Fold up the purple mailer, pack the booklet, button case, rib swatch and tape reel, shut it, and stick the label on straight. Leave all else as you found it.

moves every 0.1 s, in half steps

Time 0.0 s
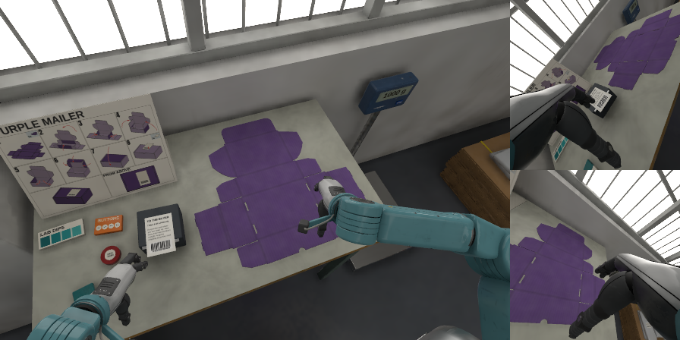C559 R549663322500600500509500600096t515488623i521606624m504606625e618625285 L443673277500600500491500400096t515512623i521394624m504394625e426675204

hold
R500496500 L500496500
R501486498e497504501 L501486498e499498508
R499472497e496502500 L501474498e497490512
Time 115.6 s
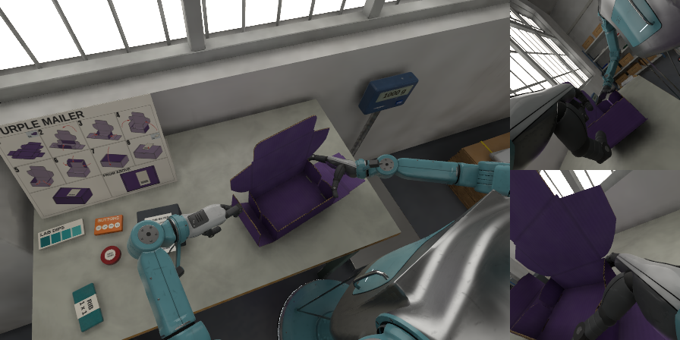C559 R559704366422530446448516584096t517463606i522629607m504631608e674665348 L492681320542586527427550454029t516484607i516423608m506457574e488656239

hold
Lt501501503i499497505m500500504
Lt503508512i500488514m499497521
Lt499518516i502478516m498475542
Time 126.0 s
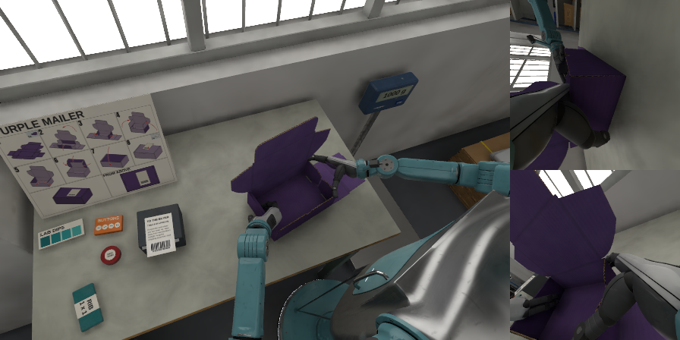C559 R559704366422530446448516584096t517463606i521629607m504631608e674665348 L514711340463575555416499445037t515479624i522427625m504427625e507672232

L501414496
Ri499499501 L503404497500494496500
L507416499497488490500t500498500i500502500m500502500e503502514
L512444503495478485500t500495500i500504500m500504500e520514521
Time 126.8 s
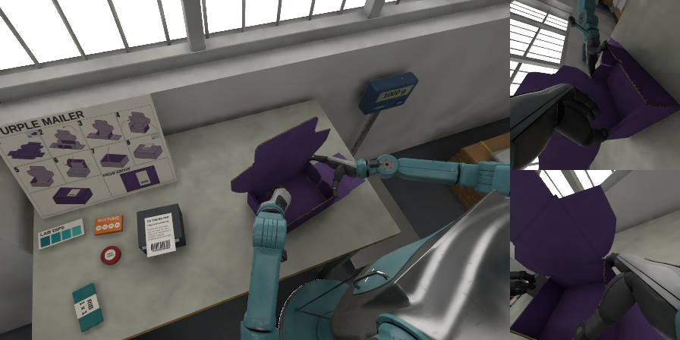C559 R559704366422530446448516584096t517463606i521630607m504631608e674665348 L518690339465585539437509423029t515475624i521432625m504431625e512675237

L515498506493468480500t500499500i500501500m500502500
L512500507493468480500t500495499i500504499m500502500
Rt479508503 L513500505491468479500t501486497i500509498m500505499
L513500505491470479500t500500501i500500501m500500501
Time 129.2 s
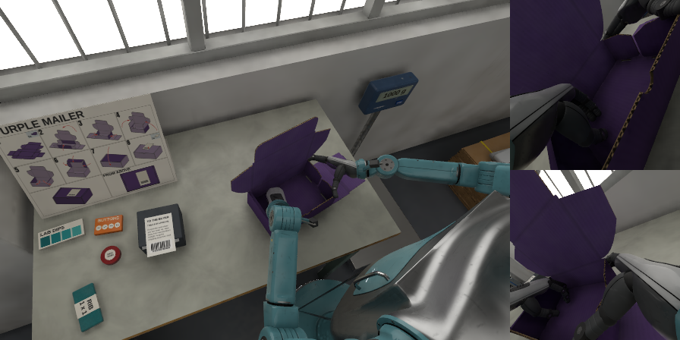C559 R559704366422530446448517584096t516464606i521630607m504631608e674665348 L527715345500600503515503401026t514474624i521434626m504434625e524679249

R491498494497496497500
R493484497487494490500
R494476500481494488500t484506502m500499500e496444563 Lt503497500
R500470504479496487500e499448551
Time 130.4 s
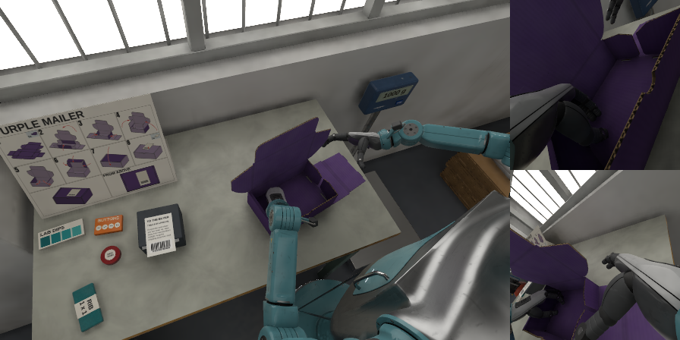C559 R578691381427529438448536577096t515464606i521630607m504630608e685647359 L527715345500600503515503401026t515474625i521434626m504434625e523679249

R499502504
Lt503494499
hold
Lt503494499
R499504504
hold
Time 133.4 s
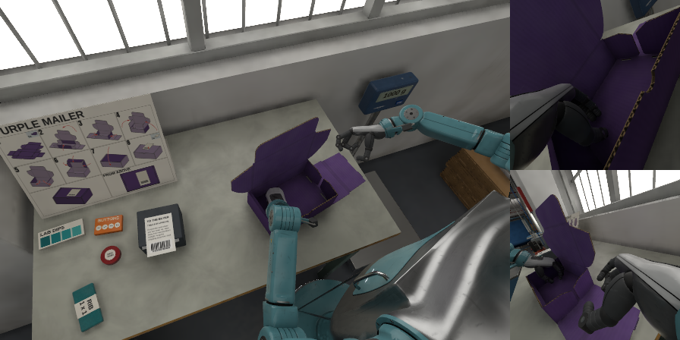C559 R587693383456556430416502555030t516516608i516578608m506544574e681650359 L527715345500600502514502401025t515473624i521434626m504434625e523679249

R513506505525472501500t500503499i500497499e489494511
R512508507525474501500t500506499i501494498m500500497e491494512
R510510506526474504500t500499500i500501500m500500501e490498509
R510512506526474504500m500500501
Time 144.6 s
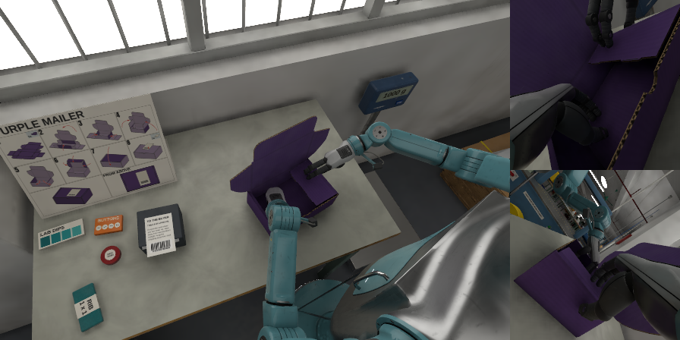C559 R559701370448585498426453452046t515517624i521578626m504578625e664663356 L526715345500600503514503401024t515473625i521434626m504434625e523679249

R499510497527510491500t500507500i500495499m500498500
R498508499526508493500t500507499i500494499m500497499
R498508499526506493500 Lt505497500
R499510497526506493500i500494500
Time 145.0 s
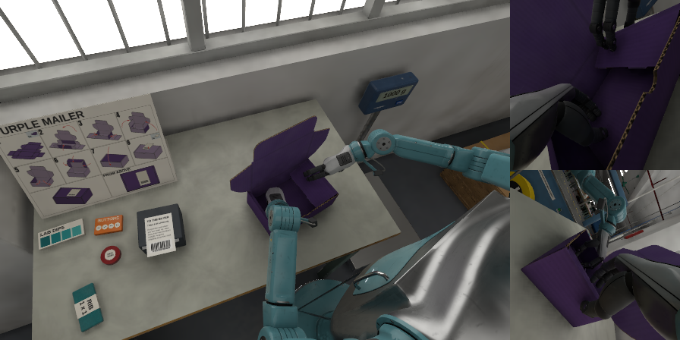C559 R559702370452586516421466449039t515521624i521575625m504575625e667661356 L526715345500600503514503401024t515473624i521434626m504434625e523679249

R499512497526506493500m500498500
R498512499526506495500t500504499
R500514500527506498500t501504500i500496499m500498500
R502516501529506498500t501504500i500496499
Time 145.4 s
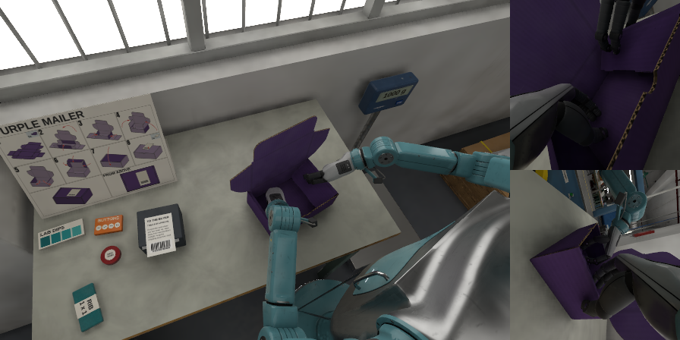C559 R560704370456582537418480447034t515523624i521572625m504573625e669663354 L526715345500600503514503401024t515473624i521434626m504434625e523679249

R502518501527504496500t501504500 Lt505496500
R501524503523502492500m500499500
R500532506518502488500
R499536508514502486500t501504500i500496500m500498500
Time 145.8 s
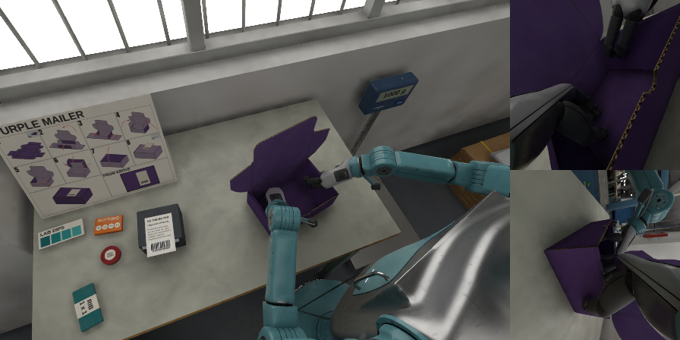C559 R560708371461577551416493446030t515526624i521571625m504572625e668667349 L526715345500600503514503401024t515473624i521434626m504434625e523679249

R500534506512500486500t501504499i500495499m500498500
R502522505t501505499i500494499m500497500
R502510505t501506499i500493499m500497500
R502506505500500500500t501506499m500497500
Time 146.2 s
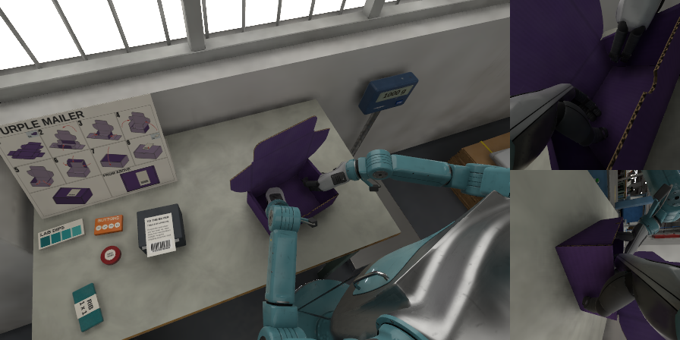C559 R560711371465576554416499446024t516529623i521568625m504569625e666668348 L526715345500600503514503401024t515473624i521434626m504434625e523679249

R504506506499500502500t500507499i500493499m500497500
Rt501508498i500491498m500497499
R504506506t501509498i499489498m500497499
R504506506498500499500t501510497i499487497m500496499
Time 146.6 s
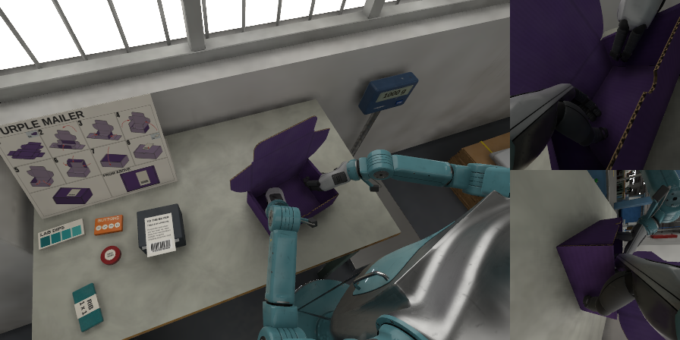C559 R561711371464576554416498446021t515531623i521568625m504566624e667668348 L526715345500600503515503401024t515473624i521434626m504434625e523679249

R504506506497500501500t501511497
R505506509i500486496
R505506509499500502500t502512496
R505506509495500507500t502513496i500485496m500496499
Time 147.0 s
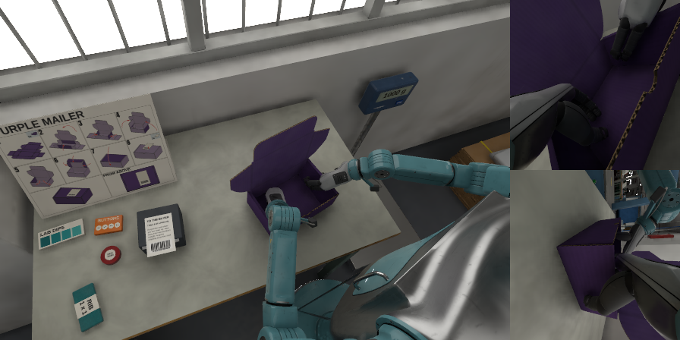C559 R561711371461576552416495446019t515532623i521567625m504566624e668667349 L526715345500600503515503401024t515473624i521434626m504434625e523679249

R505506509491500512500
R505506509488500514500t502514495i500484495m500495498 Lt504497500
R505506509489500517500i499483495
R505504509489502517500t503515495m500494497
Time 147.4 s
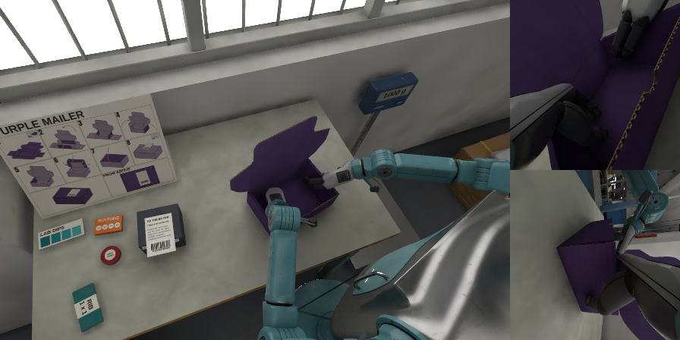C559 R562712372452575546418481447018t514534622i521567625m504567625e671664351 L526715345500600503514503401024t515473624i521434626m504434625e523679249

R506504507489500517500t504515495i499482494m501493497
R503502508490500515500
R499500504490500513500t506517495i499481494m500491497
R497500501491498512500t506518494i499481493m500489496e490442563
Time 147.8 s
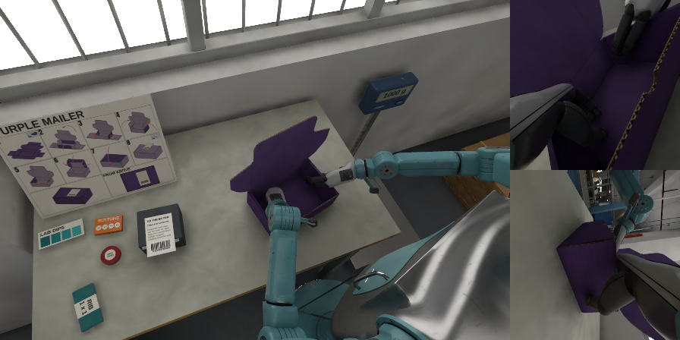C559 R562712372446573542420470448014t513535622i521563625m505565624e673659356 L527715345500600503514503401024t515473624i521434626m504434625e523679249

R502502505494500509500t506519493e488440562
Rt507523491i500485494m500491497e492468531
R500502504t506520493e497490507
Rt506521492i499484494m500490496e499496504
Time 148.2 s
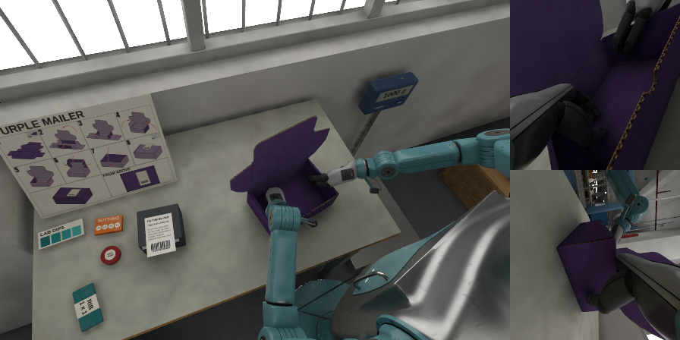C559 R562712372443572540421466449007t514538622i522559624m504562624e671651364 L527715345500600503515503401024t515473624i521434626m504434625e523679249

Rt506522491i498483494m501489496e499498504
R497502501t506523490i498484494m501488496e499498504
Rt506524489i499484493m500489495e499498504
Rt507524489i500484493m500489495e497496503
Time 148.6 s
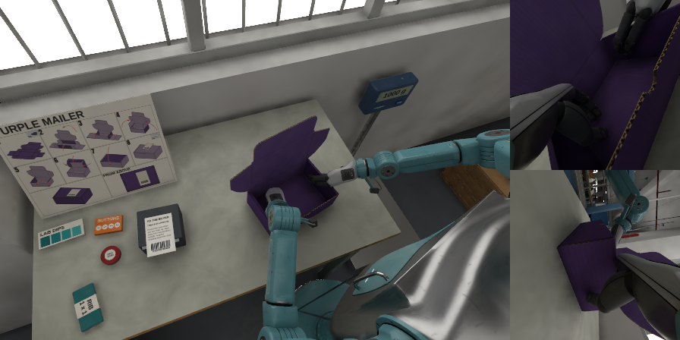C559 R562712372443572540421466449004t514539622i521556624m504560624e672652364 L527715345500600503515503401024t515473624i521434626m504434625e523680249

Re497496503
Re496496505
Re498496506
Re498494506
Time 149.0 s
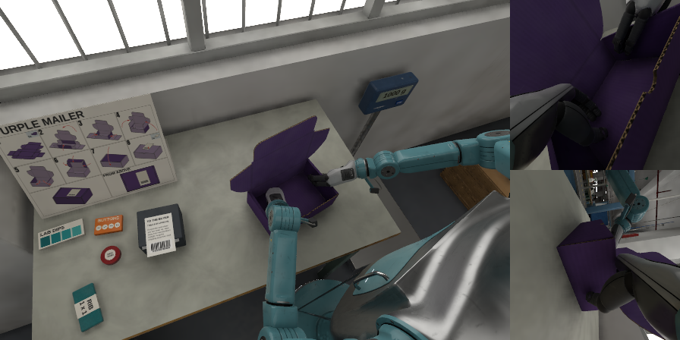C559 R562712372443572540421466449004t514539622i522556624m504560624e672652364 L527715345500600503515503401024t515473624i521434626m504434625e523679249

Re498494506 Lt505497501
hold
hold
R496502499500500500500
R493502497505500493500
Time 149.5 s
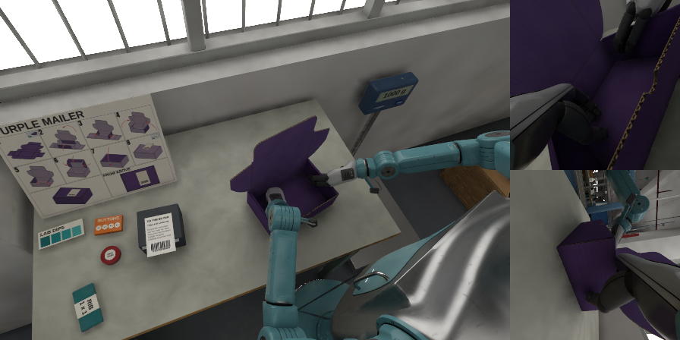C559 R562712372444572541421467449004t514539622i522556624m505560624e672653362 L526715345500600503515503401024t515473625i521434626m504434625e523679249

R494504498508500486500
R496506499511500483500
R497508501514500480500 Lt505497499
R497510501516500476500
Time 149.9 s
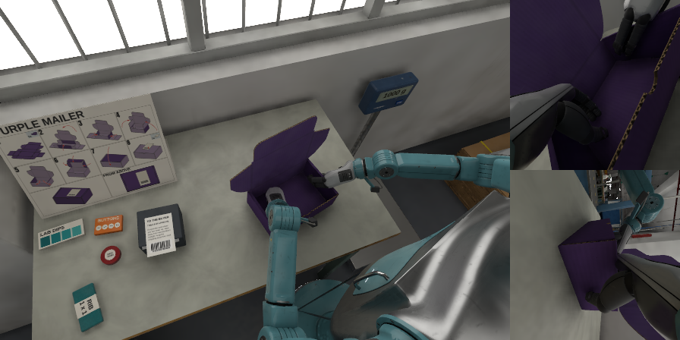C559 R562712372451574546418478447004t515539622i522556624m504559623e672663352 L527715345500600503514503401024t515473625i521434626m504434625e523679249

R499514502517502474500
R501516503513502479500 Lt505498500
R501522503507502488500
R503528503505500493500
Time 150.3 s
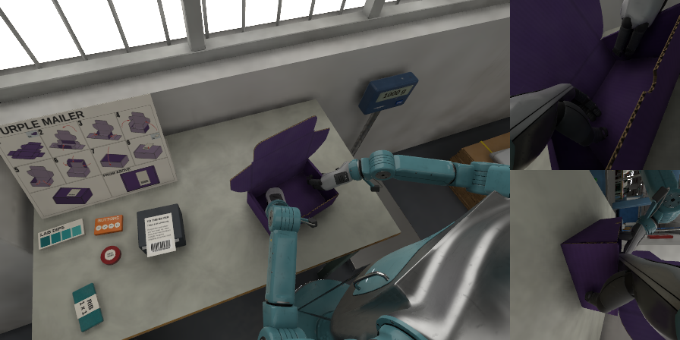C559 R562712372461575554416496446003t516538622i522556624m504557623e669667349 L526715345500600503515503401024t515472624i521434626m504434625e523679249

R503532503505500493500t503527487m500495498
R503534503t502514495i499492497m500497499
Rt501500500i500499500m501500500
R504532506t502499500i500501500m500501500
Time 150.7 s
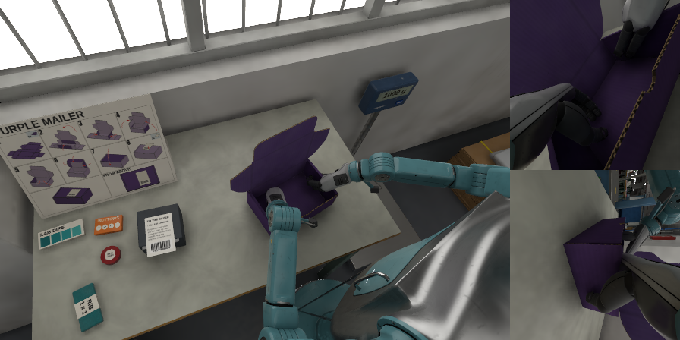C559 R562713372462574556416498446005t513537622i522557624m504558623e669667348 L527715345499600503514503401024t515472624i521434626m504434625e523679249

R504530506t502499500i500501500m500502500
R504526506t502499500i500502500m500502500
Rm500502500
Rm500501500 Lt504499501
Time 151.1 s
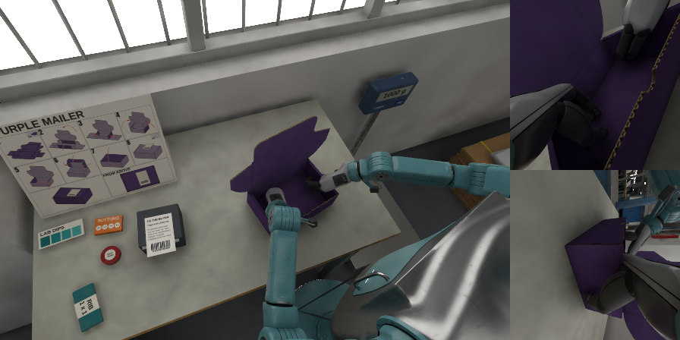C559 R562714372464576554416499446009t515535623i522559624m505560623e668667349 L526715345499600503515503401024t515472624i521434626m504434625e523679249

Rm500499500
hold
R503522508t501492500i500506500m500505501
R503516508t500484501i500512501m500512502
R502512505t500486501i500512501m500512502
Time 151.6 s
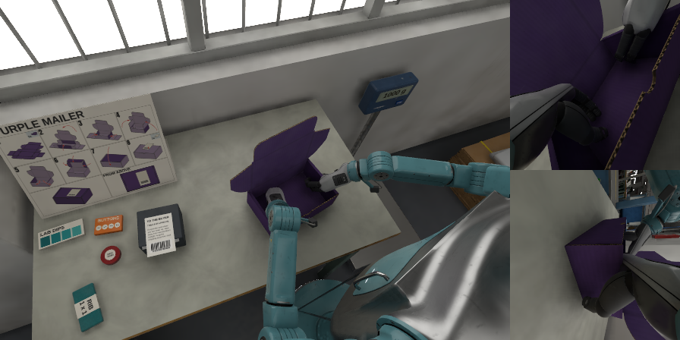C559 R562714372464576554416499446027t516525623i522567625m504567624e668667349 L527715345500600503515503401024t515473625i521434626m504434625e523679249

R502508505t499492501i499508501m500508501
R500504504m500504501
R500500504i499502500
R501476503
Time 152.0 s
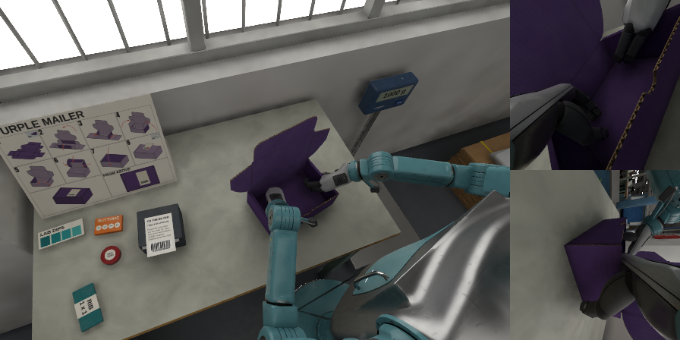C559 R562713372464575555416500446037t515520624i521572625m504573625e668667348 L526715345500600503515503401025t515473625i521434626m504434625e523679249

R503434499i500501500 Lt504499500
R503408497499502502500
R504408500495506502500
R504434501492506503500e504482521
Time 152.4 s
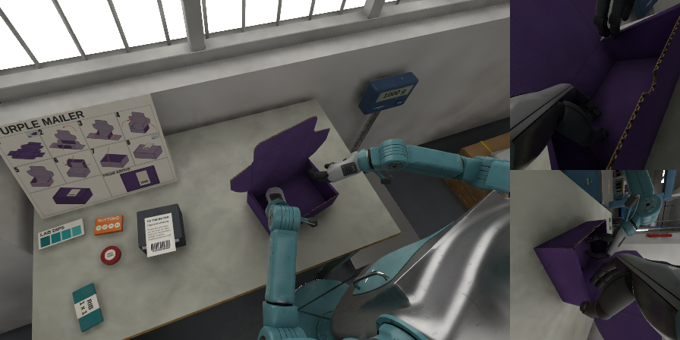C559 R564694371465576555414498448038t515520624i521573625m504573625e670664351 L526715345500600503514503401025t515473624i521434626m504434625e523679249

R499468502e506468535
Re507456546
Re505452547 Lt504498500
R499504502500500500500e502452544
